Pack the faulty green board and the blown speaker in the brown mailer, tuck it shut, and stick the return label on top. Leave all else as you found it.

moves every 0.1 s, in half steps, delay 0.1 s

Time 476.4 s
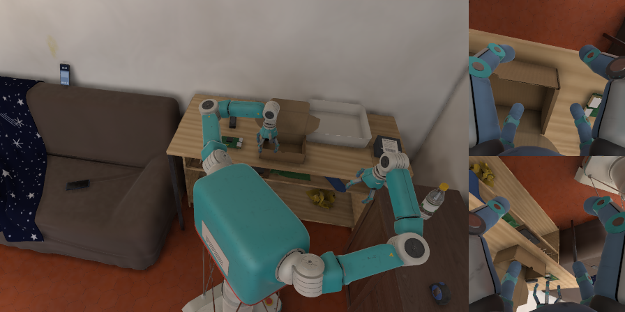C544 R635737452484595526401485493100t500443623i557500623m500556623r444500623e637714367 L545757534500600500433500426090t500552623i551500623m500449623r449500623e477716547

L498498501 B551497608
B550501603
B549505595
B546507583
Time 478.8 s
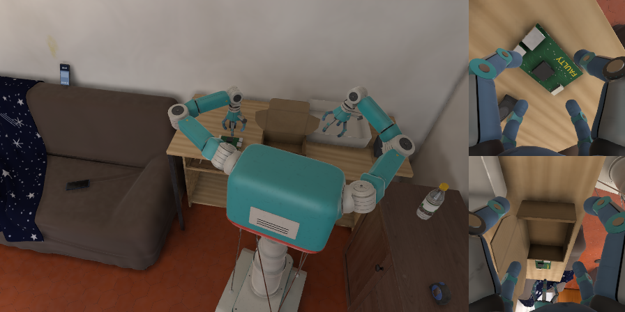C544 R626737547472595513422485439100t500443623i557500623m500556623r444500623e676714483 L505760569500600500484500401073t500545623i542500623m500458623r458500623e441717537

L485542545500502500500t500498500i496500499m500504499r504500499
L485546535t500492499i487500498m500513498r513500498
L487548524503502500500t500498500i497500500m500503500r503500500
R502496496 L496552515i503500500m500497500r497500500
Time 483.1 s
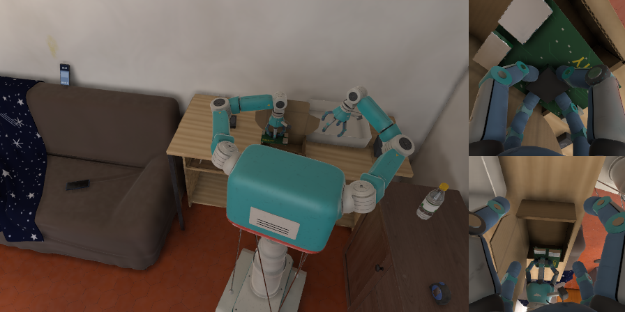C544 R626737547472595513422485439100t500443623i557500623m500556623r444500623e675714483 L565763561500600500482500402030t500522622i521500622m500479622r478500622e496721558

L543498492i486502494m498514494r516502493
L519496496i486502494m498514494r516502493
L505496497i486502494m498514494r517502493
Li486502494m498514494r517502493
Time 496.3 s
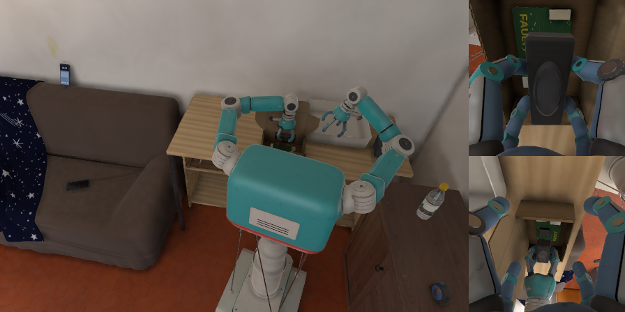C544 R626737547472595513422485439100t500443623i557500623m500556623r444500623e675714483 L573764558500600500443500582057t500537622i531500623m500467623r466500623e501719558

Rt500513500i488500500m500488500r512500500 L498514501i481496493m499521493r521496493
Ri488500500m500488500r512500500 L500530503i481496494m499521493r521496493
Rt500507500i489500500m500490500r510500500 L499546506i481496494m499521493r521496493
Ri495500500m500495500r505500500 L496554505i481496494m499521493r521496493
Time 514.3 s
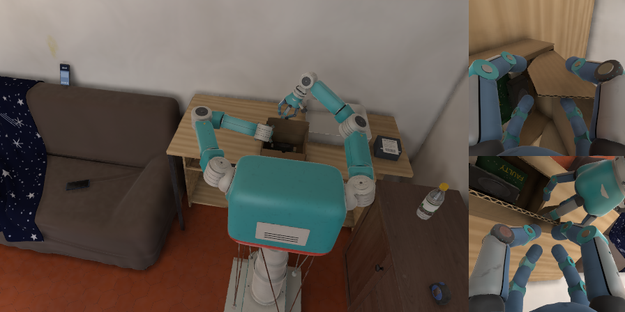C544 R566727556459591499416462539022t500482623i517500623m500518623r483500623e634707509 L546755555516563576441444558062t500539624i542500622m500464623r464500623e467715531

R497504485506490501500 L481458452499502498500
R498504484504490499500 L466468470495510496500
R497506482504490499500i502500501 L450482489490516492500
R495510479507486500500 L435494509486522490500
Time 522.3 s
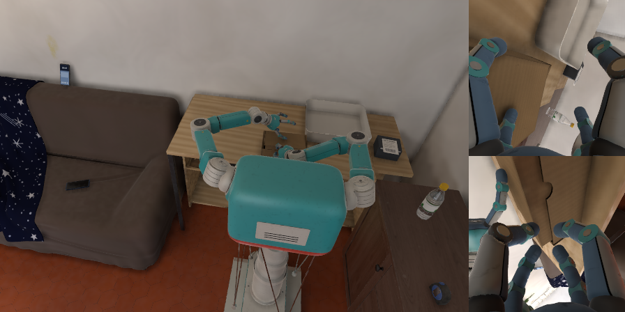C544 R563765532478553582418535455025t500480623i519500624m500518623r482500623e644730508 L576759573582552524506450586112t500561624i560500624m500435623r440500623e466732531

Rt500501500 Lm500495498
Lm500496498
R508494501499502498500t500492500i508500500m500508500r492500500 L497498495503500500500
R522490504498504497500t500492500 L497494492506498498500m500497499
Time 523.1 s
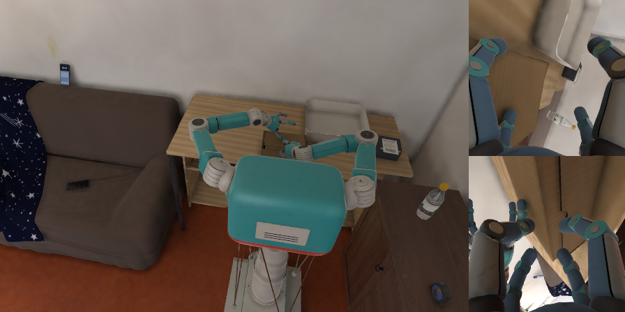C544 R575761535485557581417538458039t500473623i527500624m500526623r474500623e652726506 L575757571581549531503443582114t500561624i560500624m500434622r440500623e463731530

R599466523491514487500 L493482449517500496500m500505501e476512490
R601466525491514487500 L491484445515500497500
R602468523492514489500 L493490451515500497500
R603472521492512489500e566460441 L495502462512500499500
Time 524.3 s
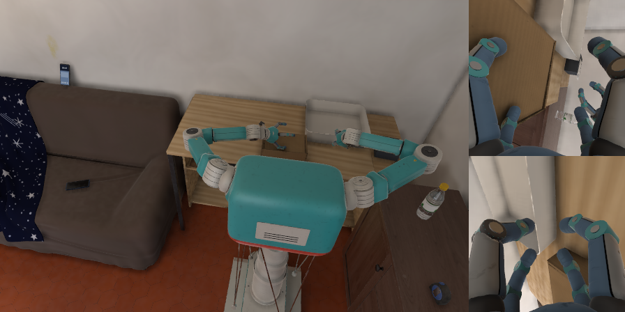C544 R645755544512568573418548469040t500473623i527500624m500526623r473500623e695711464 L572761556583541538501431572106t500561624i560500624m500442623r440500623e456742526

R608512500497504495500 L501492502
R607510496498504497500 L501480502m500495500
R607510486499504498500 L500462500
R606508477499504498500 L499448498m500499500
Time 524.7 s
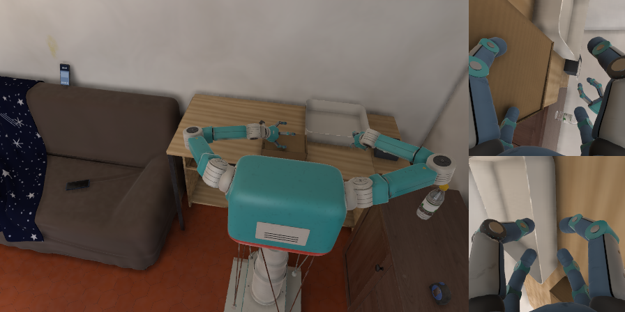C544 R669758544516569571418549470040t500473623i527500624m500526623r473500623e700709449 L573759556582542538501431572110t500561624i560500624m500438623r440500623e457741527

R605506472 L500448497m500501500e499464506
R606508470 L500460497e501470504
R601508470499500498500 L499476498e500480503
R597506471499502498500 L499488498m500501500
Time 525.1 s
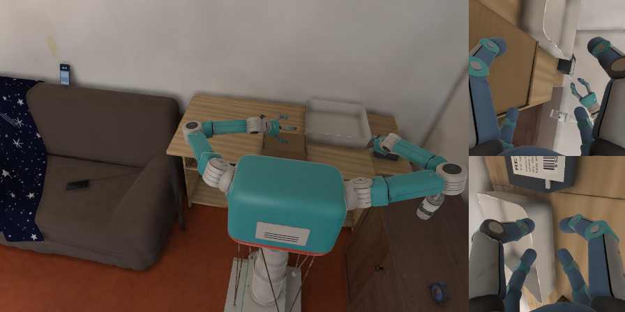C544 R692760538517569570418550471040t500473623i527500624m500526623r473500623e700706434 L573750556582541539501430572109t500561624i560500624m500438623r440500623e457734528

R583504476
R561502482
R534500489
hold
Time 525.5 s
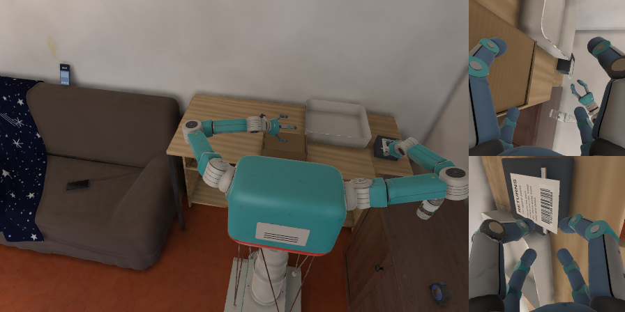C544 R708761533519569570418550472040t500473623i527500624m500526623r473500623e700704427 L572749556582541539501430572109t500561624i560500624m500439623r440500623e457733528

R502498499
hold
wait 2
R499496498
R497496500 L500498500
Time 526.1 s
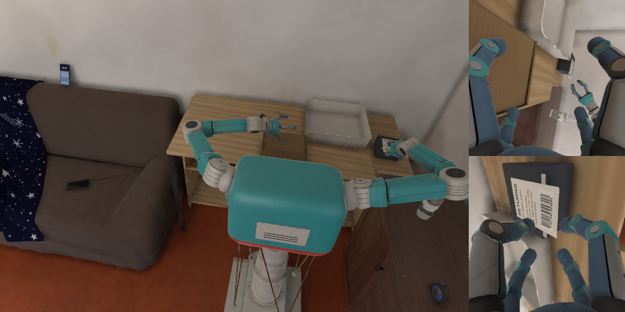C544 R708762533519569570418550472040t500473623i527500624m500526623r473500623e700704426 L572749556582541539501430572109t500561624i560500624m500439623r440500623e457733528

hold
hold
hold
R502506496502500499500 L495500503498504504500t500492500i493500500m500508500r508500500
R505516497505500497500 L489502508497508510500t500488500i489500500m500511500r511500500
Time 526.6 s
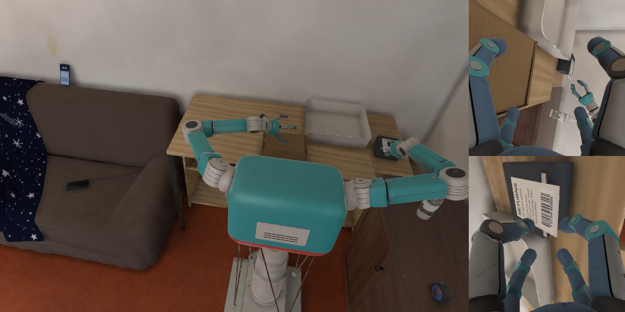C544 R708761533519569570418550472040t500473623i527500624m500526623r473500623e700704426 L572749556582541539501431572109t500561624i560500624m500439623r440500623e457733528

R510530498507500495500 L478504518494516516500m500511500r511500500
R513538501508500497500 L470504526491520521500t500493500i490500500m500511500r511500500
R511534509506500498500 L464502535488524525500t500496500i490500500m500510500r510500500e499460498
R510526518504500499500 L463506534488526528500t500496500i496500500m500505500r505500500e507494503
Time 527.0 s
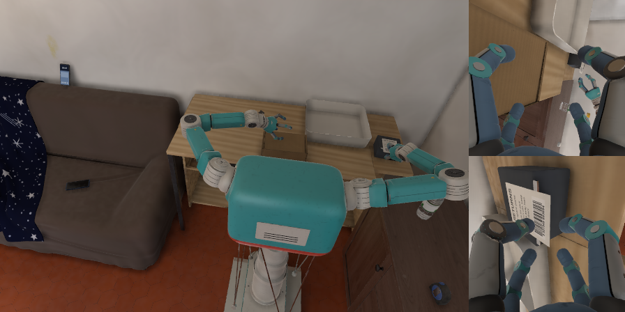C544 R710767533520566572420553474040t500473623i527500624m500526623r473500623e700705427 L568751560581552528516435574086t500550624i550500624m500451623r451500623e455722527

R510514525 L465508530488528525500t500495500i496500500m500505500r504500500
R508508526 L468508527489526522500t500502499i495500499m500505499r505500499
R505500521 L477504519491520519500t500490498i478500495m500522495r522500495
R505498514 L485500510495514513500t500498500i497500500m500503500r503500500
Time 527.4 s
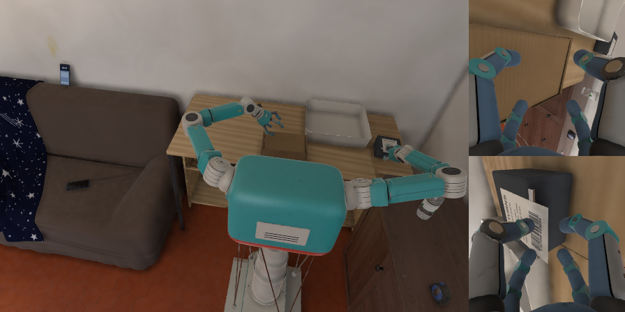C544 R712772538520565574420554475040t500473623i527500624m500526623r473500623e701708432 L560753567573568508542447574074t500545624i543500623m500458623r458500623e458722529

R502496506 L492498503t500484498i484500497m500515497r515500497
Lt500501501i510500502m500490502r489500502
L499498498500500500500i508500501r491500501
Lt500506501
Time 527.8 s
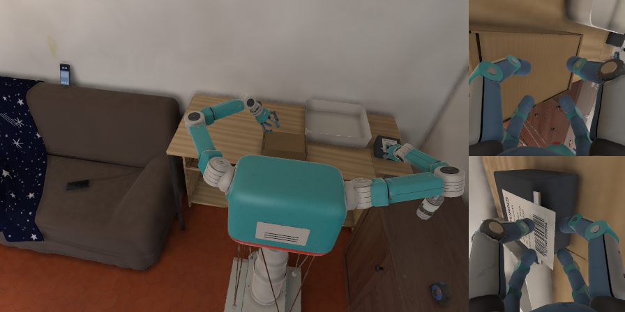C544 R713772540520564574420554475040t500473623i527500624m500526623r473500623e701709434 L558753568569572502549451572052t500535622i531500622m500470621r470500621e460722529

hold
Rt500504500i496500500m500496500r503500500 L499496498t500496500i496500500m500504500r504500500
Rt500505500i494500500m500495500r505500500 Lt500488500i488500500m500512500r512500500
Rt500505500m500495500 Lt500488500i488500500
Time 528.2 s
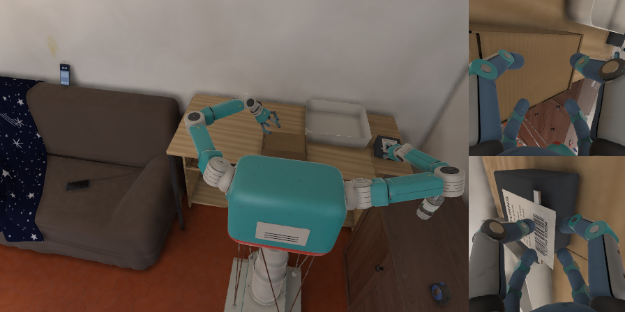C544 R713772540520564574420554475037t500475623i526500624m500525623r474500623e701709434 L558753568569572502549451572065t500539623i539500623m500461623r461500623e460722529

Rt500505500i494500500m500494500r505500500 Lt500496500i497500500m500502500r503500500
Rt500505500i494500500m500495500r505500500 Lt500495498i492500498m500508498r507500498
Rt500505500i494500500m500494500r505500500 Lt500498500i498500500m500502500r502500500
Rt500505500i494500500m500494500r505500500 Lt500495499i494500499m500507499r506500499
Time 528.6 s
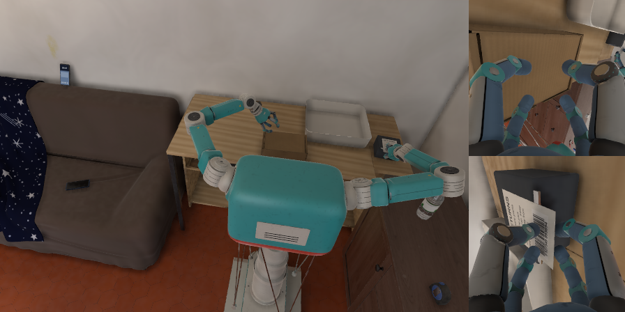C544 R713772540520564574420554475024t500481623i519500624m500519623r480500623e701709434 L558753568569572502549451572046t500530623i529500623m500471623r470500622e460722529

Rt500505500i493500500m500494500r505500500 Lt500493498i491500497m500509497r508500498
Rt500505500i493500500m500494500r505500500 Lt500500501i500500501m500500501r499500500
Rt500505500i493500499m500494500r505500500 Lt500498499i496500499m500503499r503500499
Rt500505500i493500499m500494500r506500500 Lt500502501i504500502m500496502r497500502
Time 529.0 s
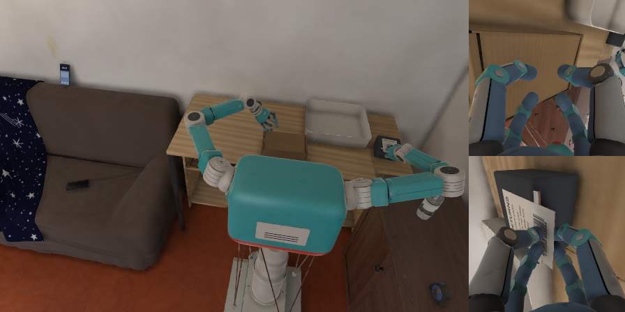C544 R713772540520564574420554475012t500487623i512500624m500513624r485500623e701709434 L558753568569572502549451572036t500525622i524500622m500476622r475500622e460722529

Rt500500499i498500499r501500499 Li502500501m500498501
Rt500504498i493500497m500494497r506500497
Rt500507496i488500493m500489493r511500494
Rt500508496i487500493m500488492r513500493
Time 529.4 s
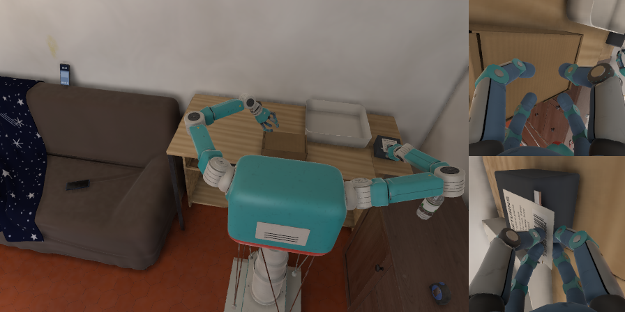C544 R713772540520564574420554475007t500488623i509500624m500509624r486500624e701709434 L558753568569572502549451572039t500526623i526500623m500474623r473500623e460722529

R500496497t500509495i487500492m500488492r514500492
R499492496
R500482493500500500500
R498470490r511500494
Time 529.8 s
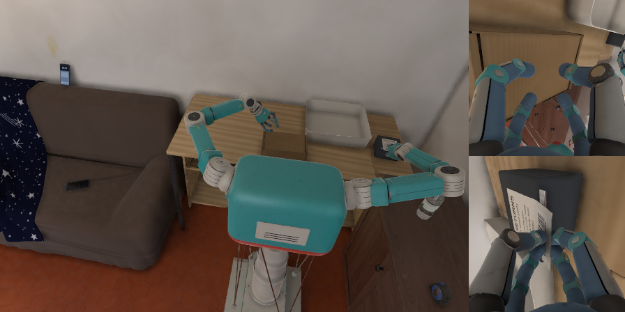C544 R713770541520564574420555475002t500492622i507500622m500507622r490500622e701709433 L558754569569572502549451572039t500526623i526500623m500474623r473500623e460722529

R497452485503500498500
R495440486506500498500t500502499i493500496m500494496r502500499
R486442490506500498500
R473448492508500497500
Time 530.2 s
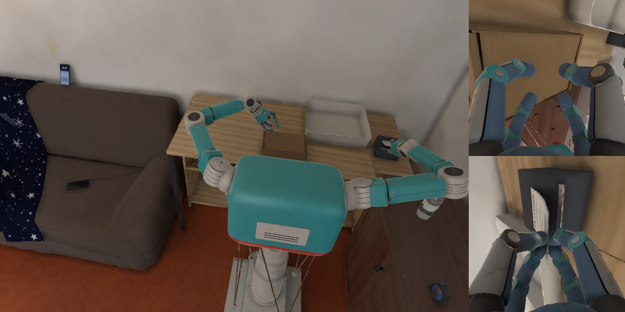C544 R712760538521562576420556477001t500492621i507500622m500507622r492500620e700706429 L558753568569572502549451572039t500526623i526500623m500474623r473500623e460722529

R447458498508498497500i492500495
R423472503506498498500
R405484508504498499500
R398492508504498499500
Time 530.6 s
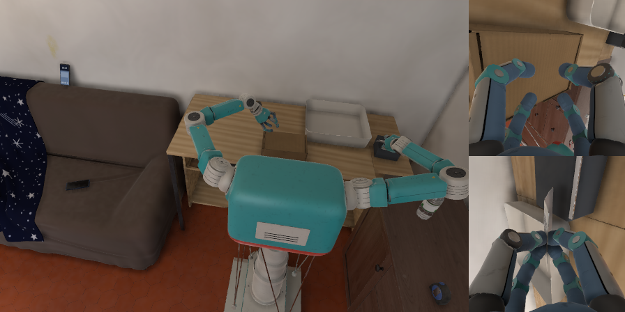C544 R699753538521558579422558479001t500492621i507500622m500507621r492500621e700703427 L558753568569572502549451572039t500526623i526500623m500474623r473500623e460722529

R395492508504496499500
R394492509504496499500e501510550
R395492508504498499500
R394492509504498499500
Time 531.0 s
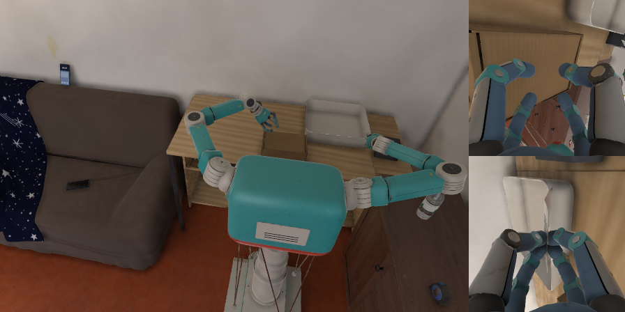C544 R676752541520555581422559479001t500492621i507500622m500507621r492500621e700706434 L558753568569572502549451572039t500526623i526500623m500474623r473500623e460722529

R395494508503498500500
R396492509504496499500t501502499i491500495r502500500
R396492509
R400494507503498498500
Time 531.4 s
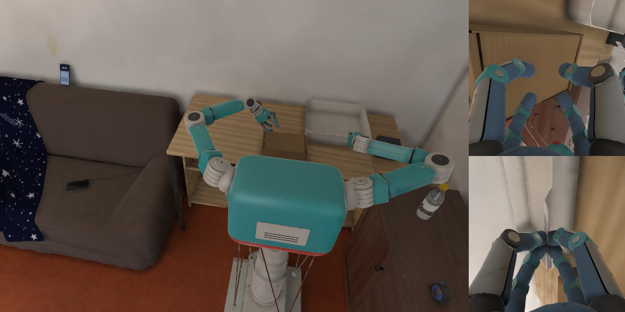C544 R653751543519552583423560479001t500492621i507500622m500507621r491500621e699710451 L558753568569572502549451572039t500526623i526500623m500474623r473500623e460722529

R405496508504498499500e465520596
R408498508504498499500e456518594
R410500507e451516591
R411502506502498499500e439514587
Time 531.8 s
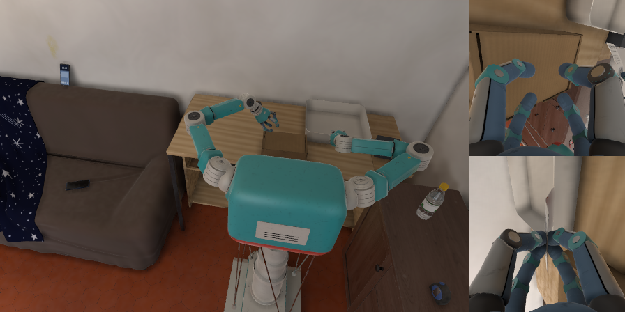C544 R632751545518550585424561480001t500492621i507500622m500507621r491500621e692714472 L558753568569572502549451572039t500526623i526500623m500474623r473500623e460721529

R413500508504496499500e439516580
R414498507
R414502507503498500500
R413504508502498499500
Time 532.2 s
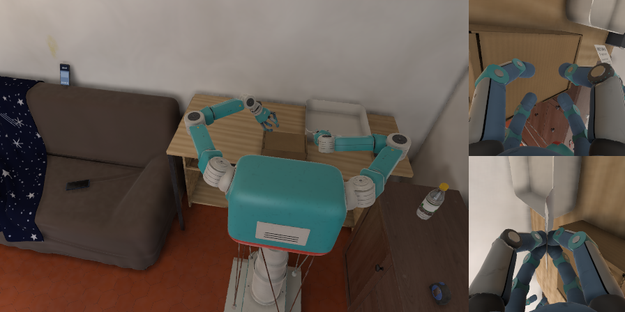C544 R613751547516548586424562480001t500492621i507500622m500507621r491500621e678718490 L558753568569572502549451572039t500526623i526500623m500474623r473500623e460721529

R411500509503498498500t501502499i490500494r502500499
R414500507504498499500
R413500505504498499500 L500496497
R414500507503498500500
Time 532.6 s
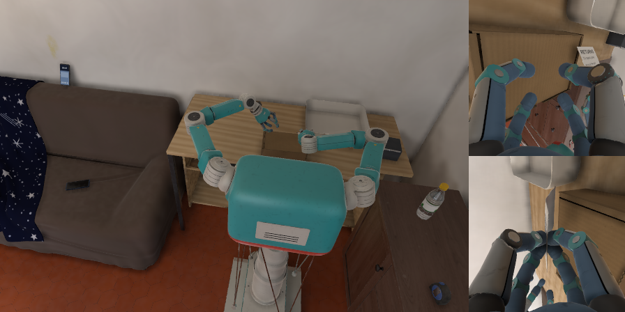C544 R594752549516546587425563480002t500492621i507500622m500507621r491500621e660721502 L558753568569572502549451572039t500526623i526500623m500474623r473500623e460722529

R417500507503498500500
R423500505503496500500
R439500504
R460498502502498499500
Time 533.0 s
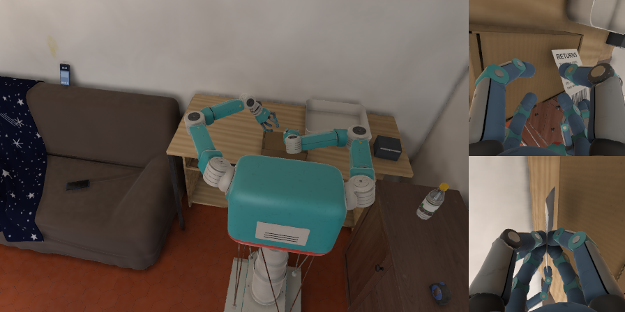C544 R577753551514545588425564480002t500492621i507500622m500507621r491500621e643723509 L558753569569572502549451572039t500526623i526500623m500474623r473500623e460722529

R481496501
hold
R500498497
hold
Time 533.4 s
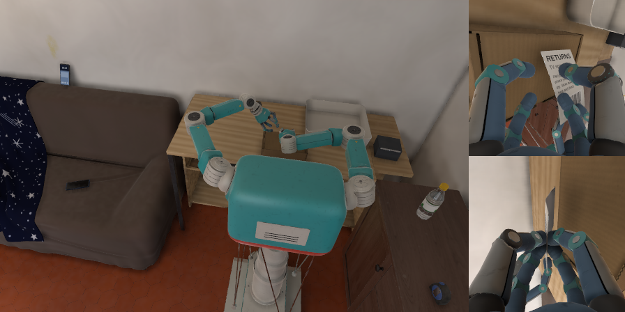C544 R573753552514544589426564480002t500492621i507500622m500507621r491500621e637723510 L558753568569572502549451572039t500526623i526500623m500474623r473500623e460722529

hold
hold
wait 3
R502504499
R502514499
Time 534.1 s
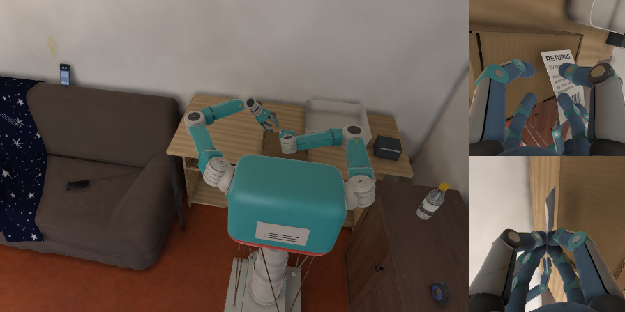C544 R573753551514544589426564480002t500492621i507500622m500507621r491500621e638723510 L558753569569572502549451572039t500526623i526500623m500474623r473500623e460722529

R500522500498500501500
R500526500 L500498497
R499526498496500501500 L508502494
R499524496496500501500 L519506492
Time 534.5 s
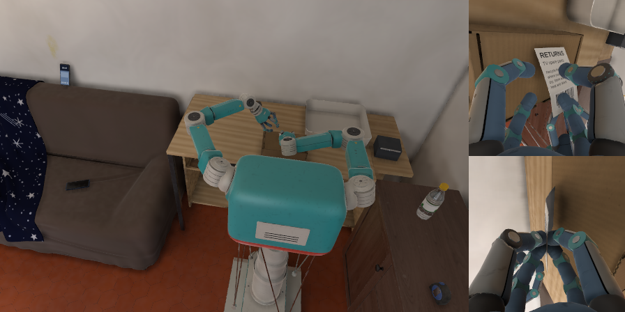C544 R573758552514545588426564479002t500492621i507500622m500507621r491500621e638726510 L558753568569572502549451572039t500526623i526500623m500474623r473500623e460722529

R499522496493500500500 L526510489
R500520493491500501500e500504500 L532512487
R499516491491500501500 L537516486
R499514488491500501500 L537518486
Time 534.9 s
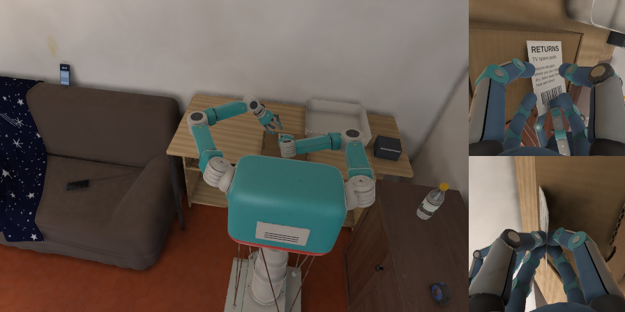C544 R573764551513550586425562476002t500492621i507500622m500507621r491500621e638728510 L565757566569572502549451572039t500526623i526500623m500474623r473500623e465723531

R499512491494500502500 L537522491
R499508491496500501500 L536528492
R498504494 L529528492
L517526496
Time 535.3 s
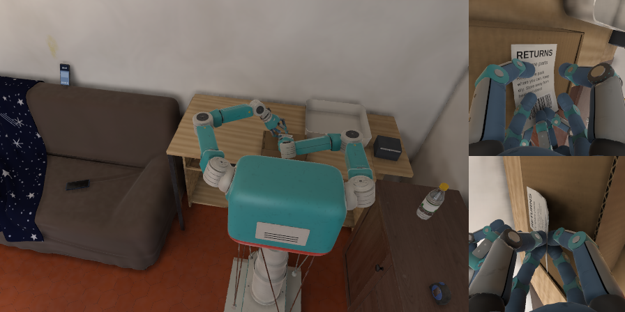C544 R573767549513554583425560473002t500492621i507500622m500507621r491500621e638730510 L572762565569572502549451572039t500526623i526500623m500474623r473500623e469725532

L506524498
L502518499
L500512497
Lm500497501
